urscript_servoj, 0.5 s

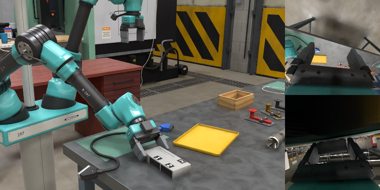R joints -8 59 87 -122 37 -54, 866 -99 23, 78 -21 -59, 26 97 0, 79. L joints -20 6 107 -19 75 27, 469 246 324, 0 0 -100, 0 100 0, 94. Camera 1441 -842 487, -62 74 -28, 76 64 1
servoj([-0.1470, 1.0333, 1.5157, -2.1375, 0.6456, -0.9505]) # right
rq_move(40) # right
servoj([-0.3570, 0.1027, 1.8761, -0.3367, 1.3027, 0.4692]) # left
rq_move(0) # left

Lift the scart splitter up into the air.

servoj([-0.1562, 1.0154, 1.5270, -2.1100, 0.6476, -0.9547]) # right
rq_move(0) # right
servoj([-0.3533, 0.1215, 1.8696, -0.3368, 1.2940, 0.4740]) # left
